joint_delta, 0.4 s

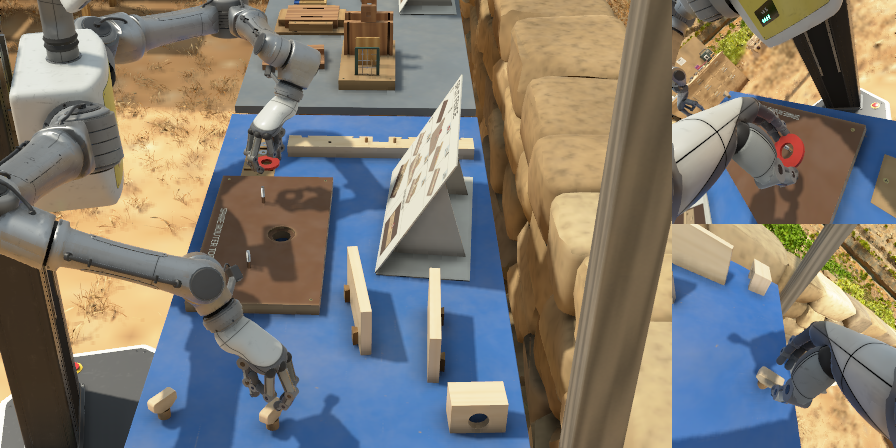R joints 95 133 -120 113 -116 41 -126, 341 -653 854, 0 0 -100, 75 -67 0, 33, tips 15 26 134, 26 75 136, 7 75 135, -11 44 71. L joints 72 51 -62 122 118 -75 -57, 444 63 887, -1 1 -100, 75 66 0, 49, tips 13 -17 134, 25 -83 135, 6 -83 135, -11 -47 60. Torso joints 621. Camera 226 -1806 1923, 16 82 -54, 98 -20 -1

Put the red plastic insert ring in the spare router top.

R499502504501504503496501t500500500i500500500m500501500r500500500 L582337490384541412413485t500488499i499506500m500504499r500501500 T498
